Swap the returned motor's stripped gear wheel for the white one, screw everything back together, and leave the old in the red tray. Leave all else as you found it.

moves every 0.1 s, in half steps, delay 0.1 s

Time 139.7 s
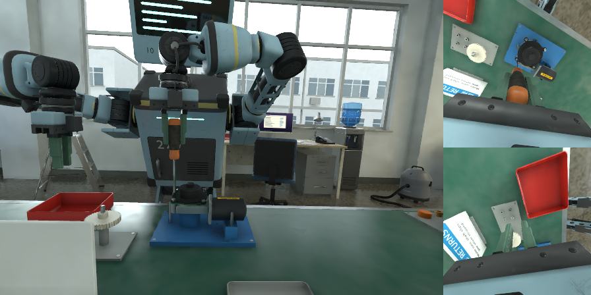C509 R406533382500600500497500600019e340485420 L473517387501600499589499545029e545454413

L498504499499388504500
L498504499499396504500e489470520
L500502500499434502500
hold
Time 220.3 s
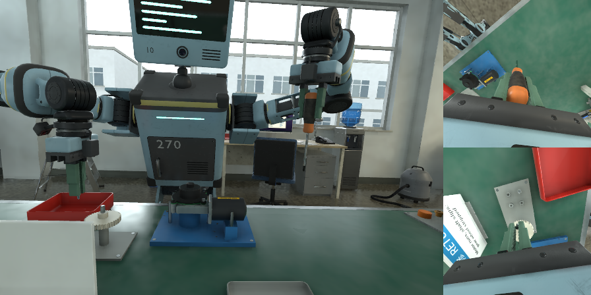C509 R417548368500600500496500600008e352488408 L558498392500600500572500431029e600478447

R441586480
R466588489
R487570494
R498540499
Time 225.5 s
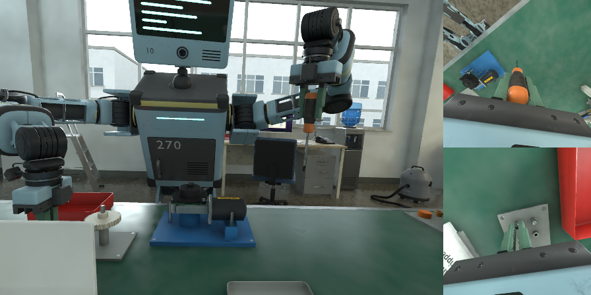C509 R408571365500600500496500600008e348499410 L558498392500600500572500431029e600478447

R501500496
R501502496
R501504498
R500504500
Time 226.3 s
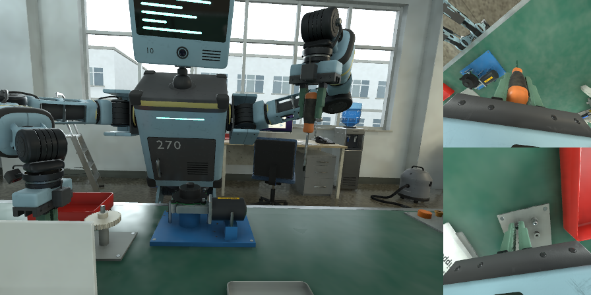C509 R409572365500600500497500600008e348500410 L558498392500600500572500431029e600478447

R500504500
R500504500
R500504500
R500504500
R500506500
hold
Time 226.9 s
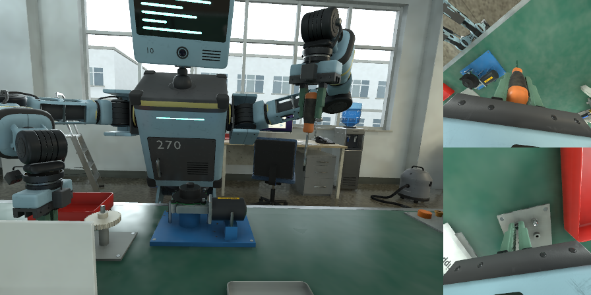C509 R409573365500600500497500600008e348500409 L558498392500600500572500431029e600478447

hold
hold
R499504502
hold
R500500500
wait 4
R500500500500500500510
R500500500500500500508
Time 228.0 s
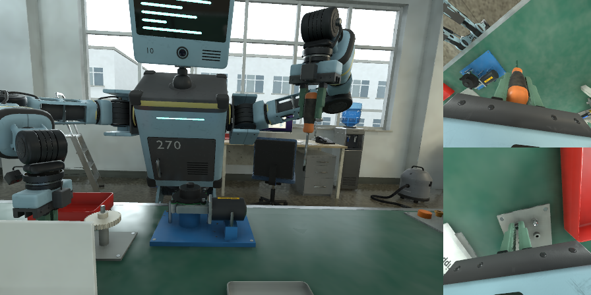C509 R409573365500600500497500600013e348500410 L558498392500600500572500431029e600478447

hold
hold
hold
hold
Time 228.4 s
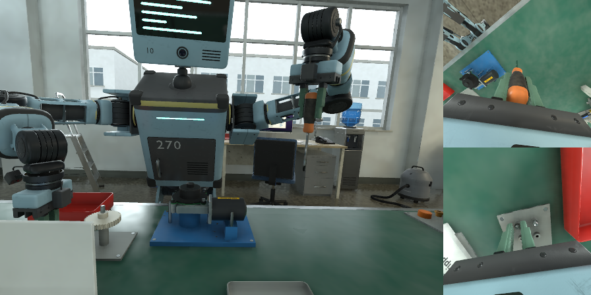C509 R409573365500600500497500600016e348500409 L558498392500600500572500431029e600478447

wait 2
R502464501
R506426502
R517398505
R532392511
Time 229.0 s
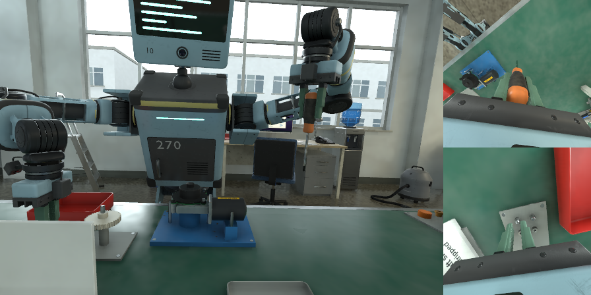C509 R409565365500600500496500600016e348497410 L558498392500600500572500431029e600478447

R560402516e532450480
R585422523e551454470
R604452528e568464462
R616480531500500500503
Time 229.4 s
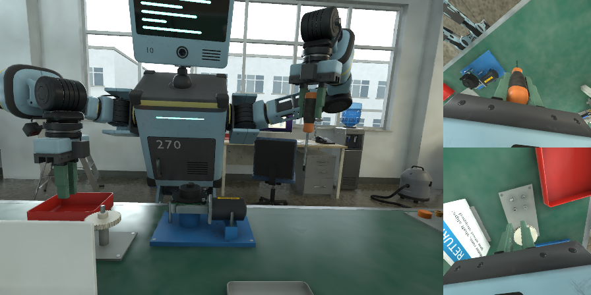C509 R421544368500600500496500600016e354487406 L558498392500600500572500431029e600478447

R620496532
R620498532
R620502532
R620502532e604492474
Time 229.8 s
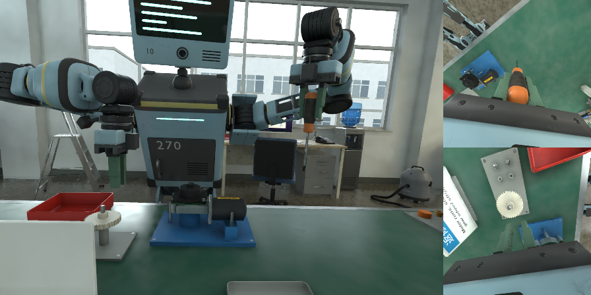C509 R447542375499600500496500600019e373484397 L558498392500600500572500431029e600478447

R620502532e608492481
R622502532e613496489
R620508532e611502496
R612516530
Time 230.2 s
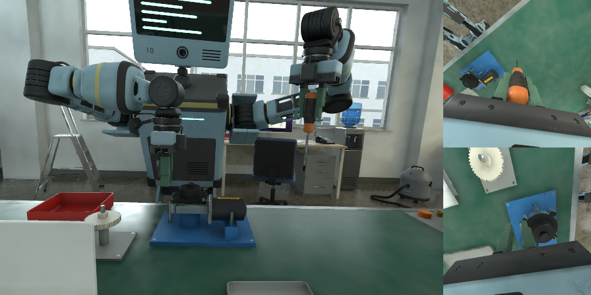C509 R474542382500600500496500600019e398483393 L558498392500600500572500431029e600478447

R581528522
R548538513
R519528505
hold
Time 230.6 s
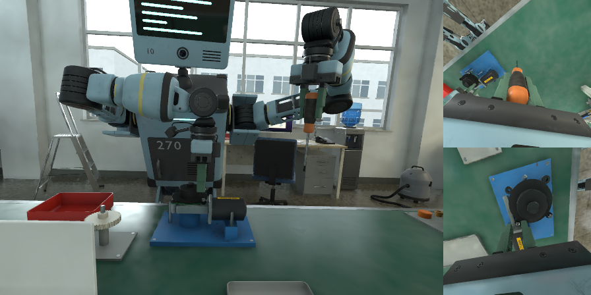C509 R492548387499600500496500600019e416486393 L558498392500600500572500431029e600478447

hold
hold
hold
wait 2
R501518498500500500497
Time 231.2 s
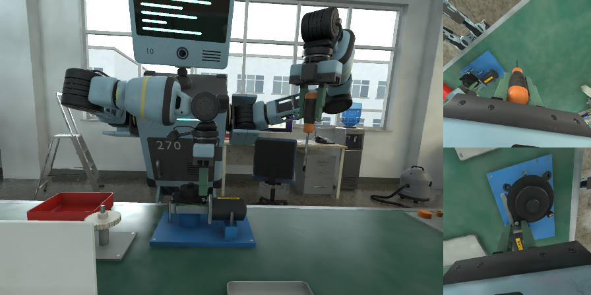C509 R493549387500600500496500600019e416487393 L558498392500600500572500431029e600478447

R501532496
R501524496
R501508498
hold
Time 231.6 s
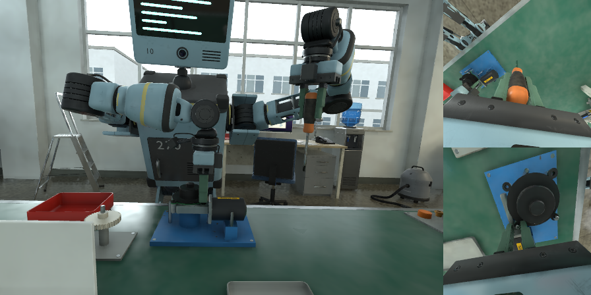C509 R493553386500600500496500600016e416489393 L558498392500600500572500431029e600478447

hold
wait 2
R500500500500500500484
hold
hold
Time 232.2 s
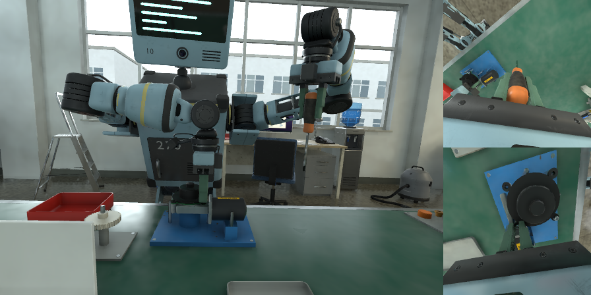C509 R493553387500600500496500600008e416489393 L558498392500600500572500431029e600478447

hold
R500498500
R500492500
hold
R500496500
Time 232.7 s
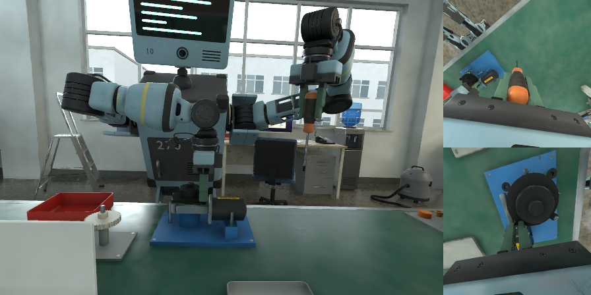C509 R493553387500600500496500600008e416489393 L558498392500600500572500431029e600478447

hold
hold
hold
R500468500
R498438499
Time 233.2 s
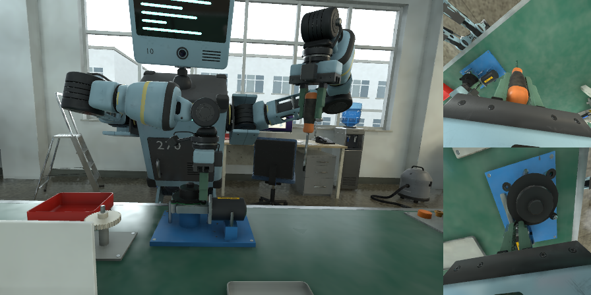C509 R493552387500600500496500600008e416489393 L558498392500600500572500431029e600478447

R483438495
R459458489
R423476478
R392488469
